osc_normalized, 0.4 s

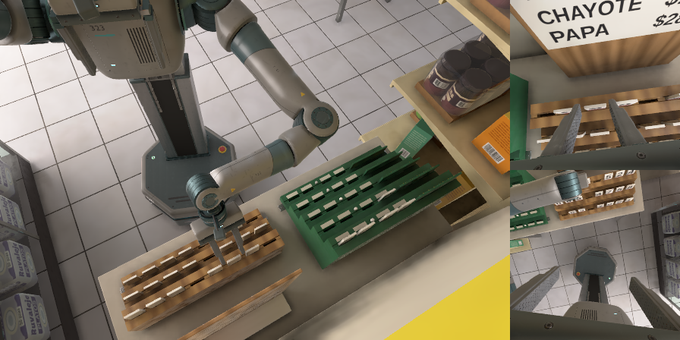R 359 53 643, 0 0 -100, 0 -100 0, 128. L 678 208 205, 41 16 -90, 35 -94 0, 51. Base. Camera 867 236 1150, -42 7 -90, 14 99 1

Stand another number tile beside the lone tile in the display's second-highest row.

[-0.002, 0.003, 0.000, 0.000, 0.000, 0.000, -1.00, 0.029, 0.014, -0.086, 0.000, 0.000, 0.000, 0.21, 0.000, 0.000, 0.000]
